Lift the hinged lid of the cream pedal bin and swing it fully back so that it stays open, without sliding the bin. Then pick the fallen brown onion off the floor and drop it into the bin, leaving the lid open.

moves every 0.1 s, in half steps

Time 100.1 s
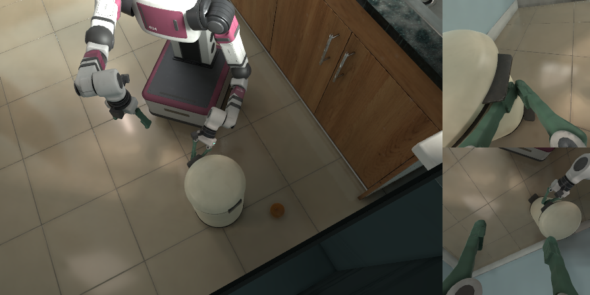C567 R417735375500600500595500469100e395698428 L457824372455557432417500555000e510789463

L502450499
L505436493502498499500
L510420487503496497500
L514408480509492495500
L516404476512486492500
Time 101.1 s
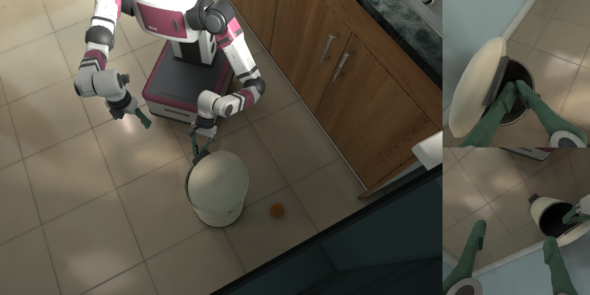C567 R417735375500600500595500469100e395698428 L467781360476574437406499534000e522769428

L544424447522478492500
L547430441522478495500
L552436437520478496500
L555444435517480496500
L558452432515482495500
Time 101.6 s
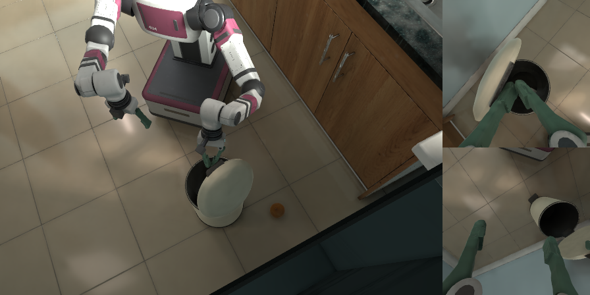C567 R417735375500600500595500469100e396697428 L482762342493587451401499513000e518747409

R498500501 L558462432513486497500
L556470436509490498500
L551478443
L547484447499498498500
L539490453499498498500
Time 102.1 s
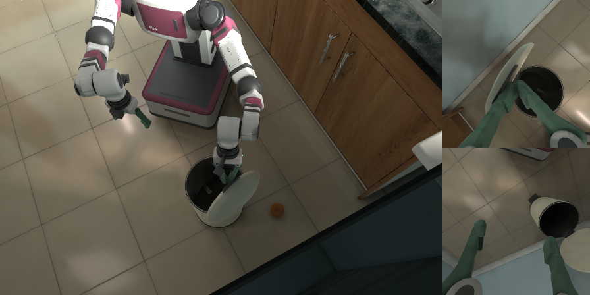C567 R417735375500600500595500469100e395698428 L496755326496590457400499506000e514732402

R500500500 L533494461
L526498469
L519500479
L509500489
hold
